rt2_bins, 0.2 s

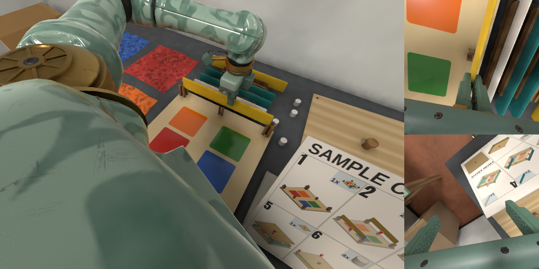R 462 -334 336, 0 0 -100, 0 100 0, 110. L 426 320 97, 2 1 -100, 92 39 2, 5. Base. Head 55 58. Camera 126 57 508, 30 44 -85, 82 -57 0

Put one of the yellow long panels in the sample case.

0 128 128 128 128 128 128 0 128 128 126 128 128 128 255 128 128 128 128 128
